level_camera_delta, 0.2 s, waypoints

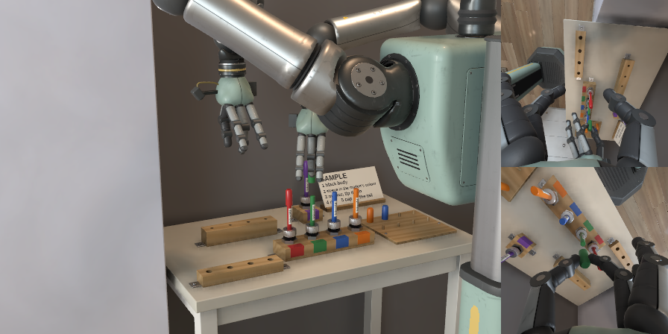R 141 442 1565, -1 100 -7, -18 -7 -98, 9, tips 0 -14 144, 23 77 145, 0 12 146, -23 85 142. L -40 348 1449, 1 100 -5, -41 5 91, 59, tips 0 39 144, 23 -103 129, 0 -38 147, -23 -102 129. Base. Camera 647, 0 27 96, 100 2 0

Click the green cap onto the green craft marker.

R500527498499501500491t500530482i500500500m500456467r500500500 L500500500500500500501t500500500i500500500m500499500r500500501 B500500499
